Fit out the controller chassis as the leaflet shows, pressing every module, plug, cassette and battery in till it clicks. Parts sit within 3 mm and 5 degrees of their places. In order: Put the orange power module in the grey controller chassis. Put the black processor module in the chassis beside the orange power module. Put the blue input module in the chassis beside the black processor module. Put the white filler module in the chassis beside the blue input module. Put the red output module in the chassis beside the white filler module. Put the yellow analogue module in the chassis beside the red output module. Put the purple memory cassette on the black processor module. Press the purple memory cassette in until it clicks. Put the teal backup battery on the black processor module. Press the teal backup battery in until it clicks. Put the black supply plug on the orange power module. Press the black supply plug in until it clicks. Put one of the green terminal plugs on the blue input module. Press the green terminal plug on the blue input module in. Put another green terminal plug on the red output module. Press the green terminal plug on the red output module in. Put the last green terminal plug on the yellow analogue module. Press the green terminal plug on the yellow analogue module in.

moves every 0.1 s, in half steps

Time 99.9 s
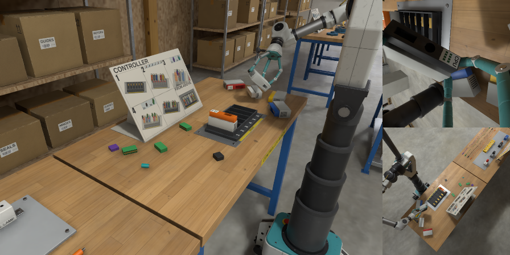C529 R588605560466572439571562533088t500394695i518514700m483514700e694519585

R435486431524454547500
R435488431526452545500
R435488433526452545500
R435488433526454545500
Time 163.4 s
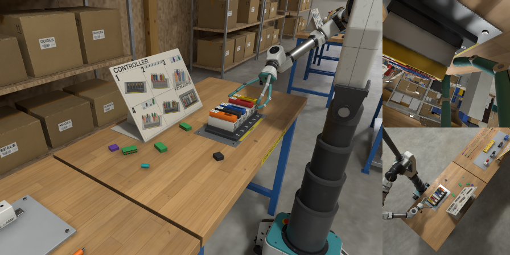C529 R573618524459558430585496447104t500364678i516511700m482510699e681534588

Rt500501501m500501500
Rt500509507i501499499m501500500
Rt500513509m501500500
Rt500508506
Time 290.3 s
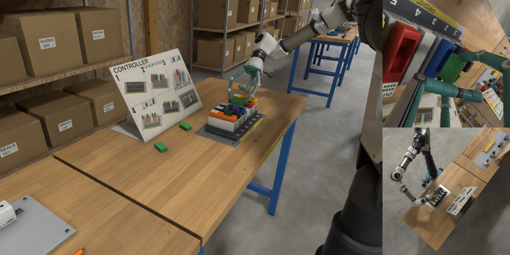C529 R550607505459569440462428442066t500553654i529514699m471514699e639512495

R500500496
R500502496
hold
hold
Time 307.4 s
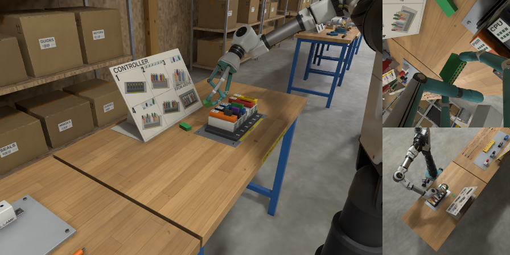C529 R517598489448571452579519442066t500553654i529514699m471515699e631509498

R564484545464548458500
R562486543464548458500
R562488545466548458500
R562490543466548456500
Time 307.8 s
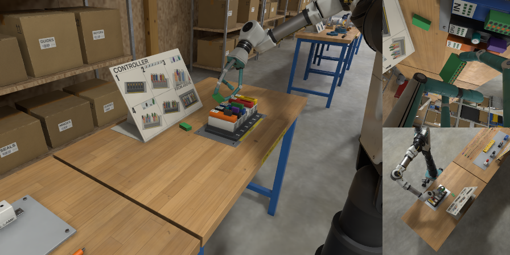C529 R528596497453573451560486421066t500553654i529514699m471515699e635504496

R562490543466550456500
R562492541466550456500
R562496543468550456500
R562498543470550456500
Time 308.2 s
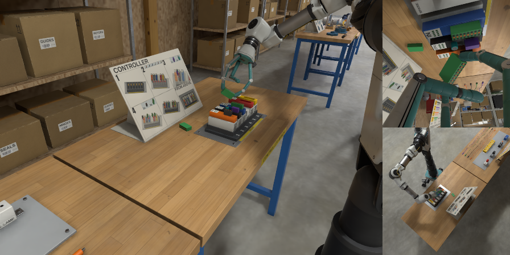C529 R538596505457575450527458413066t500553654i529514699m471515699e636499495

R564500543470550456500
R564502543470550456500
R566506545472552457500
R566514545474550457500
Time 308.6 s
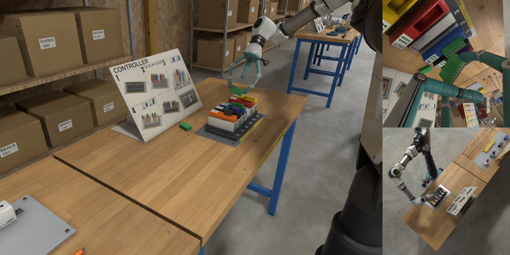C529 R550597513461577449487441420066t500553654i529514699m471515699e636496495

R566520545476548459500
R560528541480538467500
R552536535485528475500
R537538524493516486500
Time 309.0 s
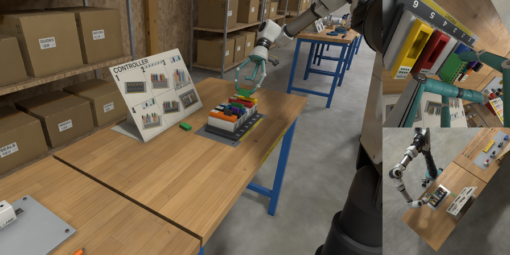C529 R560603521465578448459437434066t500553654i529514699m471515699e633497496

R523532513
R512520505
hold
hold
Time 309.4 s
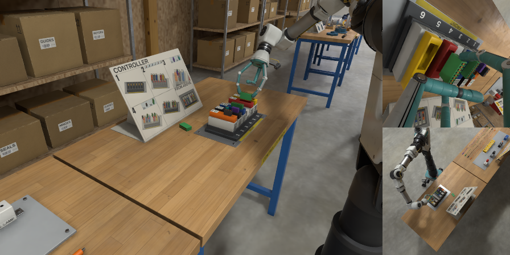C529 R562606522465578448457438435066t500553654i529514699m471515699e632500496

R500498496
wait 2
R500500496500502498500
R500504494500504498500
R500508494
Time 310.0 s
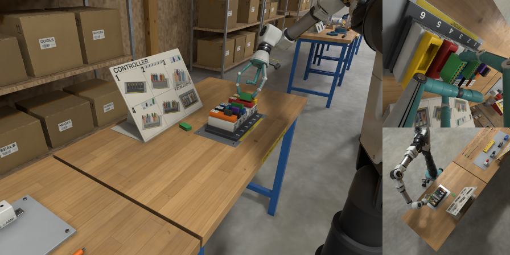C529 R562607522465579449456438435066t500553654i529514699m471515699e632500496

R502508494
R502508496
R500508498
R500508498
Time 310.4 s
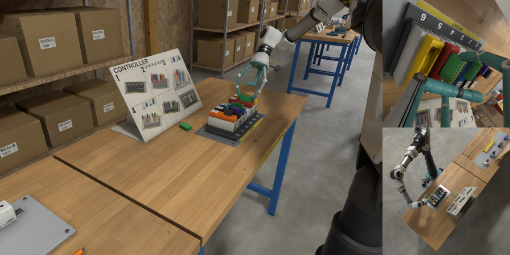C529 R562609522465579449455438435066t500553654i529514699m471515699e632501497

R500506498
R502504498
R502502498
R502502498
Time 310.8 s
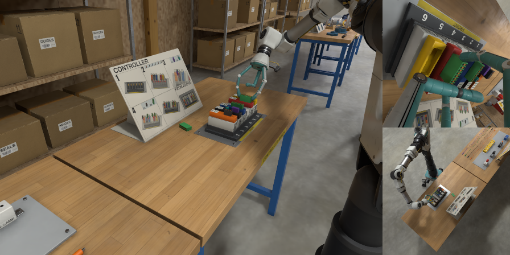C529 R562610522465579449455438436067t500553654i529515699m471516699e632501497

hold
hold
Ri508505500m492505500
Ri509505500m491505500
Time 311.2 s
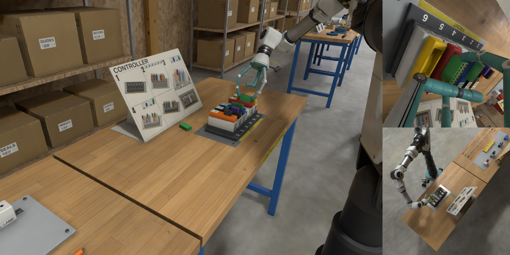C529 R562610522465579449455438436068t500553654i530516699m470517699e632501497

Ri510505501m490505501
Ri506503500m493503500
Ri501502500m499501500
Ri498501500m502500500
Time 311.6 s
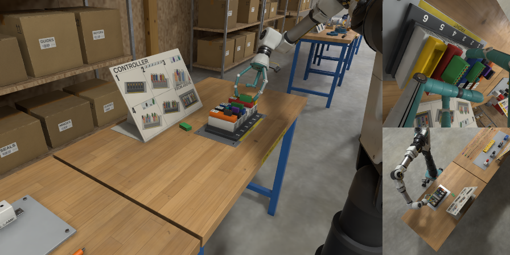C529 R562610522465579449455438435083t500553654i539521699m460522699e632502497

hold
hold
hold
R500472496502500498500
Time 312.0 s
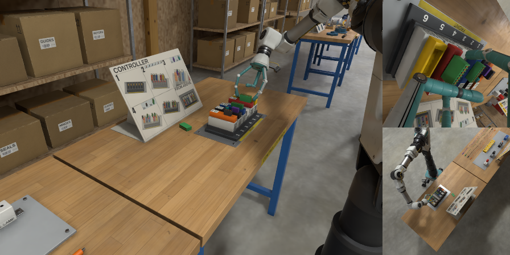C529 R562610522465579449455438435080t500553654i537521699m463522699e632502497

R498450494506500496500e512484495
R497438490519500487500
R495444484533500478500
R491456480546500468500
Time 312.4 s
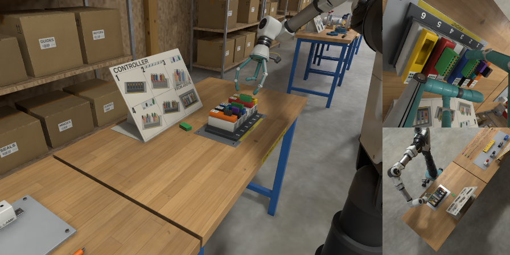C529 R562602522472587460450451428080t500553654i537521699m463522699e635493494

R489466479554498465500
R487476479554498465500
R489484481550498467500
R489496483541498472500
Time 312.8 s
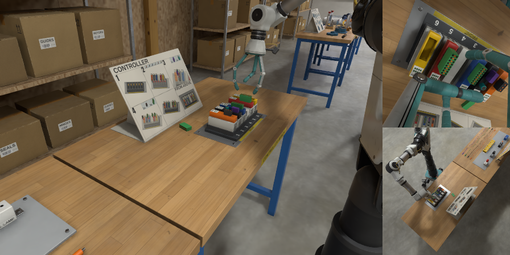C529 R561599521492599489444486418080t500553654i537521699m463522699e632477490

R491504488533500478500
R494506492521500487500
hold
hold
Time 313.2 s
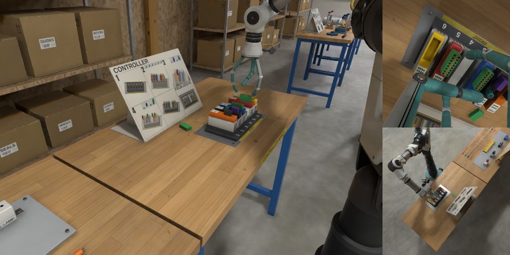C529 R560600520500600501444501417080t500553654i537521699m463522699e624471489

hold
hold
Ri492496500m508495500
Ri494497501m506496501
Ri494497501m506496501
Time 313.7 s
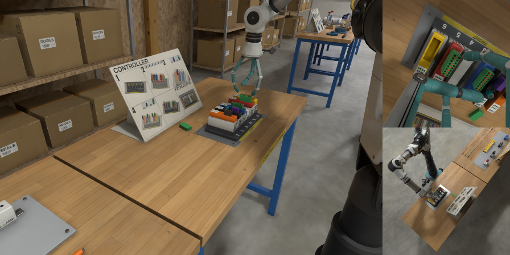C529 R560600521500600501444501417072t500553654i532519699m468518700e624471489

Ri494496501m506497501
Ri493496500m507496500
Ri493496500m507496500
Ri493496500m507496500
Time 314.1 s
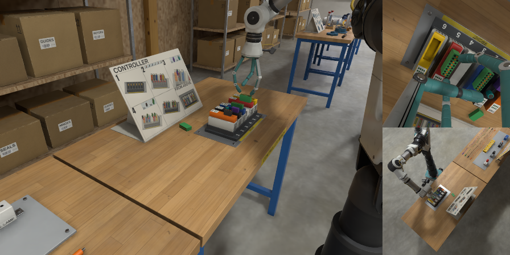C529 R560600521500600501444500417061t500553654i525514700m475514700e624471489

Ri493496500m507496500
Ri493496499m507496499
Ri493496499m507496499
hold
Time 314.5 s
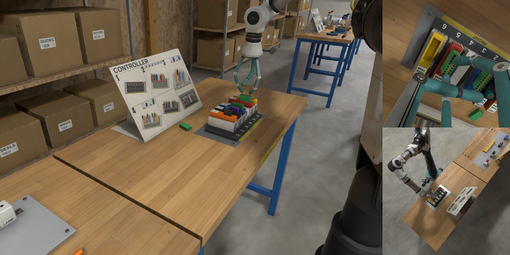C529 R560600520500600501444500417048t500553654i516510700m484509700e624471489

hold
hold
R502500498
R502504498
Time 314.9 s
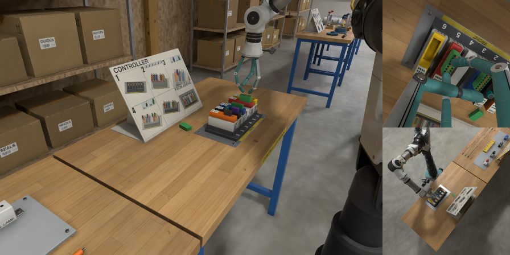C529 R561600521500600501444500417044t500553654i514508699m486508699e624471489

R504510498
R502512498
R502512498500500500500
R502512498
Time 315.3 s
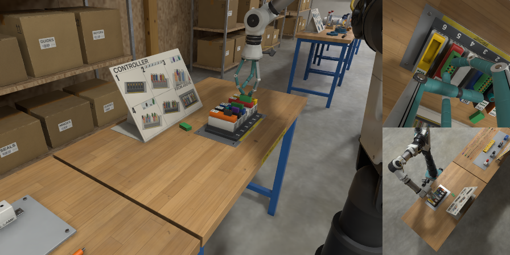C529 R561603521500600501444500417043t500553654i514508699m487507699e624472490

R502512498
R502514498i499501501m500501501
R502518498m500502502
R502522496i497502502m501503502
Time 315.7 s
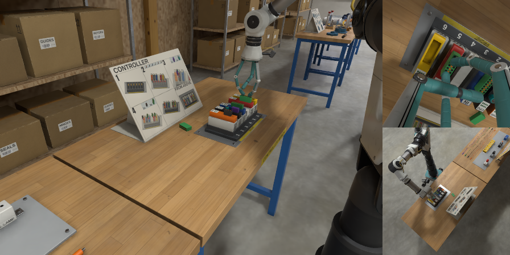C529 R561604521500600501444500417042t500553654i514507699m487506699e623473490

R502524496i496503502
R502526496i496504501m500505502
hold
hold
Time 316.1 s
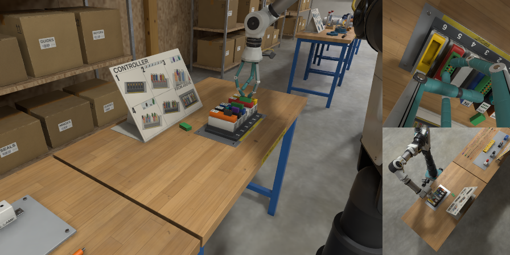C529 R561605521499600501444500417042t500553654i513507699m487507699e623474491

R502508498
R502494498
R502478496
R500466494i503499499m499499499
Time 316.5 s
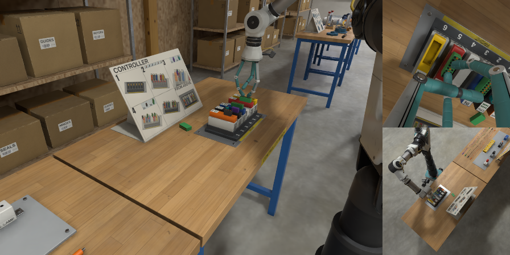C529 R561604521500600500444500417043t500553654i510511700m487511701e623473490

R500466494i504497499
hold
hold
hold
hold
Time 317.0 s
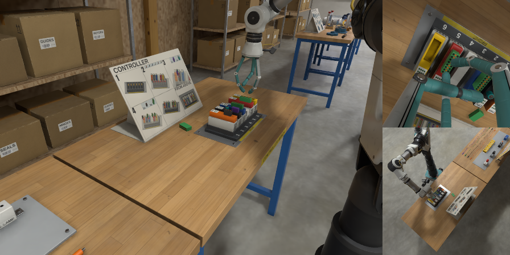C529 R561600521500600501444500417043t500553654i514508699m486507699e624471489

R488486493
R473476489500498500500
R447474479500488500500
R427484472502476502500
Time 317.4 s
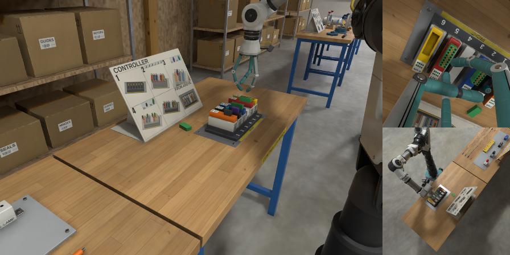C529 R557598519500600501446500416043t500553654i514508699m486507699e622470489

R412498467504462502500
R406506465506450504500
R406512465508440504500
R410516465508436504500
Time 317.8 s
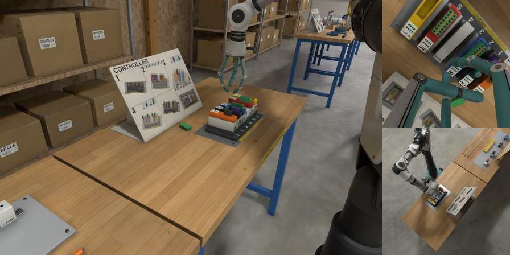C529 R541598514498600503470502405043t500553654i514508699m486507699e614475493

R414518466510436503500
R414520468510436503500
R416520468510436503500
R415522470510436503500
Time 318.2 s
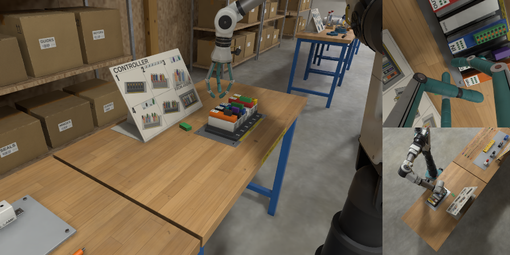C529 R525602509496600507508507401043t500553654i514508699m486507699e603481496

R417524470510436503500
R418528468512436503500
R416532468512438501500
R418536466510442501500
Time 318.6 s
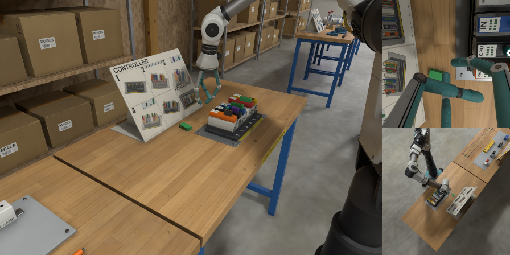C529 R510607505492599511545514412043t500553654i514508699m486507699e588482495

R426542468508454500500
R437544473506468500500
R457538482504482502500
R475530489
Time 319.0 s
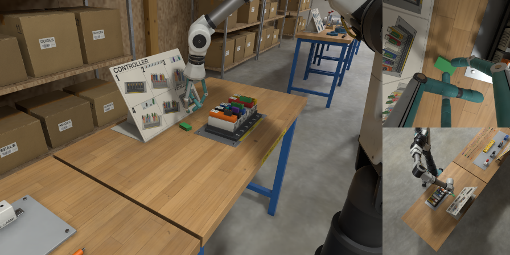C529 R498615500490599513564516425043t500553654i514508699m486507699e574485492

R490516493
hold
hold
hold
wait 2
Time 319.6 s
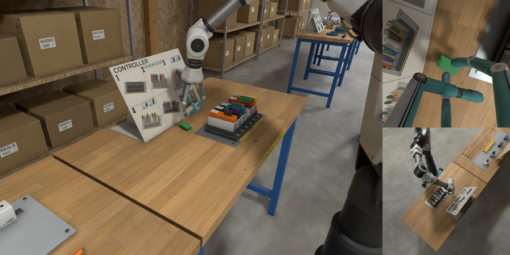C529 R497617500489599513564517425043t500553654i514508699m486507699e572486492

hold
hold
R504496498
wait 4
Ri506504500m494504500
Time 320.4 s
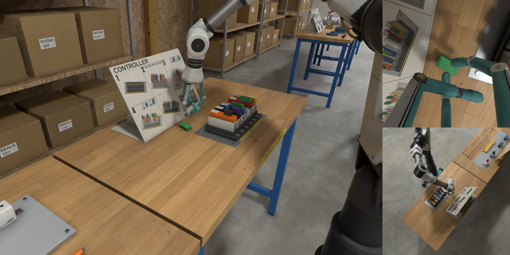C529 R497617500489599513564517425043t500553654i514508699m486507699e573486492

hold
Ri507504500m493504500
Ri505503500m495503500
hold
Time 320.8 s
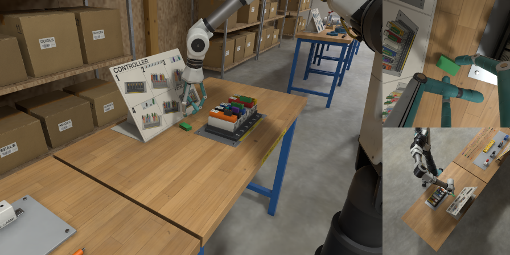C529 R497617500489599513564517425055t500553654i521512699m479512699e573486492

hold
hold
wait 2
R494512494
R488528491
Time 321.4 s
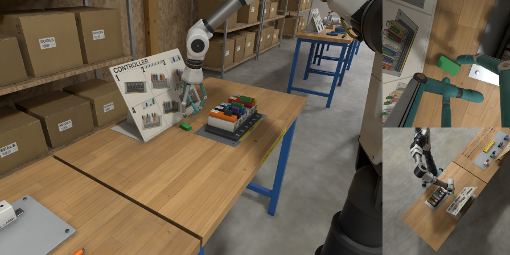C529 R497619500489599513564517425058t500553654i523513699m477513699e572487492

R485546489
R483554489
R486550491502498502500
R492542496
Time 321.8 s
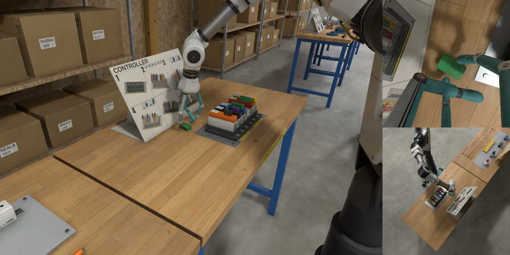C529 R493628499489599513564517426058t500553654i523513699m477513699e565491490

R498528498
R500518498
hold
R500502496500500500500
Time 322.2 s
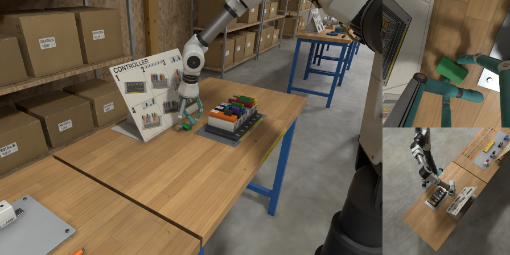C529 R493631499489598514565518426058t500553654i523513699m477513699e563494490

R502498496
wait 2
R502496498i491495498m509495498
Ri490494497m511494497
Ri490494497m511494497
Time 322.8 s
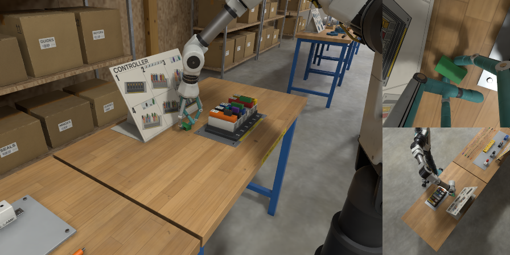C529 R493631499489598513565518426050t500553654i519509698m482509698e563494490

Ri489495496m511495496
Ri489497497m511497497
hold
Rm510499497
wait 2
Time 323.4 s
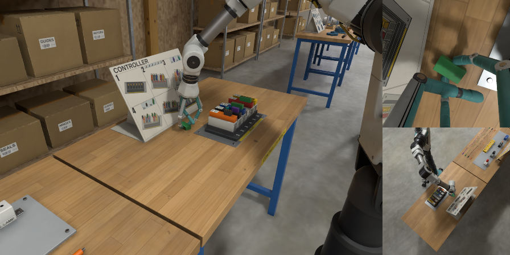C529 R493631499489598513565518426049t500553654i519508698m482507697e563494490

R502478494
R502454492
R503428480500494500500e534470508
R504416466500486500500
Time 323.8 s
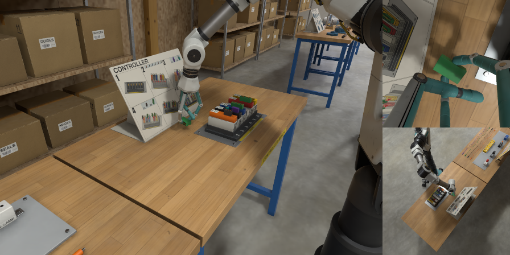C529 R493624497488598513566518427049t500553654i519508698m482507697e565490490

R502426452498466498500
R503444444498448498500
R503468442498434498500
R505486444500430498500
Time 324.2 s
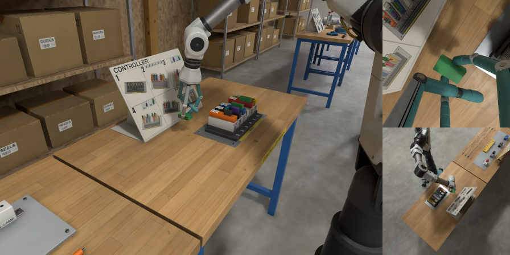C529 R493615488486599508585516450049t500553654i519508698m482507697e571486491

R505498448500428500500
R505510448500430502500
R505522450500432502500
R505532450500436504500
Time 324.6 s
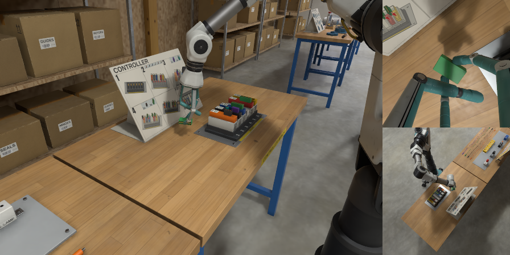C529 R494617479483599502598517489049t500553654i519508698m482507697e574488493

R502546458500448504500
R502554466500464504500e472528497
R503552478500480502500
R503540486
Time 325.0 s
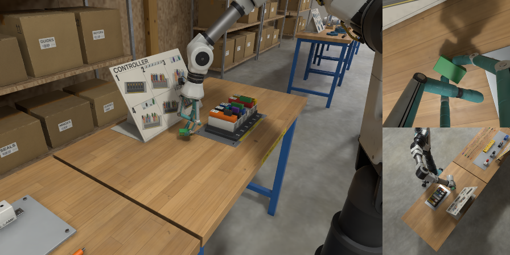C529 R494627474482598498598518510049t500553654i519508698m482507697e569492492

R502528492
R504520496
R502514498
R502510498e486508495
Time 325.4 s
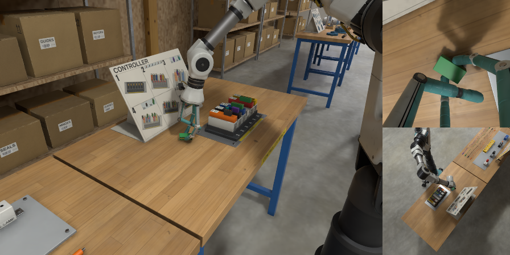C529 R494631474482598498598519510049t500553654i519508698m482507697e567494492

R500506496e484502493
R500502496e488494493
Re494500498
R502498498502500500500
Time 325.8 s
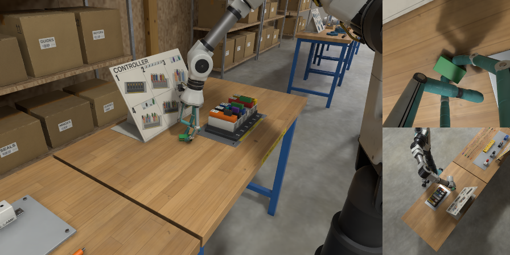C529 R494632474481598498598519510049t500553654i519508698m482507697e564493490

hold
hold
hold
Ri506504500m494504500
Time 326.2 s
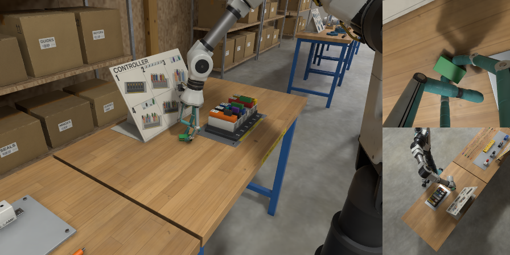C529 R494632474482598499598518510049t500553654i519508698m482507697e564492490

Ri505503499m495503499
Ri505503499m495503499
Ri504503500m495503500
Ri501502502m498502502
